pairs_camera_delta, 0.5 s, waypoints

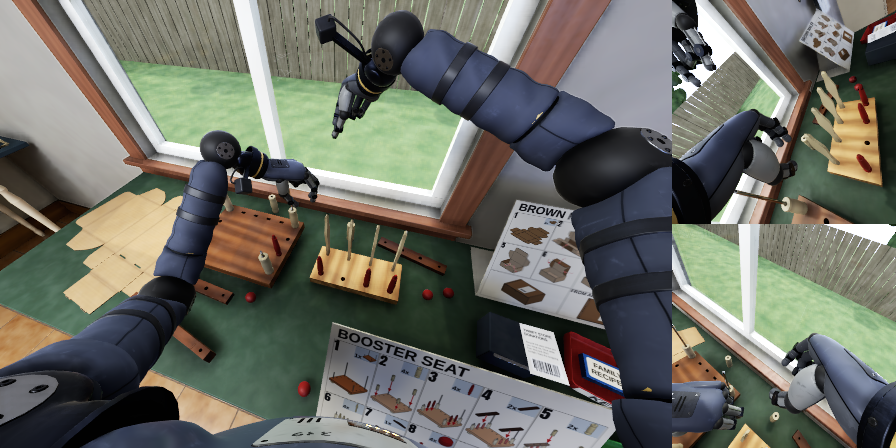R 0 -227 529, -38 59 71, 1 -77 64, 25, tips 15 19 124, 15 74 125, 6 43 74, -10 40 66, -22 39 60. L -86 -65 601, 20 58 79, -91 41 -7, 30, tips 15 -25 125, 24 -69 126, 6 -69 125, -10 -40 66, -21 -39 60. Base. Head 7 48. Camera 677, 0 -66 -75

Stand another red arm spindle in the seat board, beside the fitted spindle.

R: position x=+0 y=+0 z=+0 grip=+1 thumb thumb_x=+0 thumb_y=+0 thumb_z=+0 index index_x=+0 index_y=+0 index_z=+0 middle middle_x=+0 middle_y=+1 middle_z=-1 ring ring_x=+0 ring_y=+0 ring_z=+0 little little_x=+0 little_y=+1 little_z=+0 | L: position x=+191 y=+43 z=-45 rotation rx=-0.3 ry=+3.6 rz=+3.2 grip=+1 thumb thumb_x=+0 thumb_y=+0 thumb_z=+0 index index_x=+0 index_y=+0 index_z=+0 middle middle_x=+0 middle_y=+0 middle_z=+0 ring ring_x=+0 ring_y=+0 ring_z=+0 little little_x=+0 little_y=+0 little_z=+0 | head pan=+0.1 tilt=+0.0
